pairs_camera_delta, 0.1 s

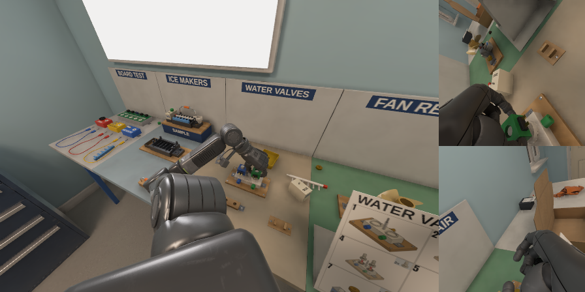R 560 87 255, 29 -4 96, 94 18 -28, 19, tips 17 23 106, 17 71 108, 6 43 74, -10 40 66, -21 39 59. L 158 114 631, 17 58 79, -87 -29 40, 19, tips 18 -23 124, 17 -70 125, 6 -45 63, -10 -43 56, -22 -41 51. Base. Head 72 38. Camera 580, -4 -78 -62

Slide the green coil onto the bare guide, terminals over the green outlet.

R: position x=+0 y=+0 z=+0 grip=+1 thumb thumb_x=+0 thumb_y=+0 thumb_z=+0 middle middle_x=+0 middle_y=+0 middle_z=+0 ring ring_x=+0 ring_y=+0 ring_z=+0 little little_x=+1 little_y=+0 little_z=-1 | L: position x=+0 y=+7 z=+5 rotation rx=+0.1 ry=+0.1 rz=+0.0 grip=-15 thumb thumb_x=+2 thumb_y=-28 thumb_z=-9 index index_x=+2 index_y=+27 index_z=-10 middle middle_x=+0 middle_y=+0 middle_z=+0 ring ring_x=+0 ring_y=+1 ring_z=+0 little little_x=+0 little_y=+0 little_z=+0 | base forward=+0 left=+0 turn_left=+0.0 | head pan=-0.1 tilt=+0.0
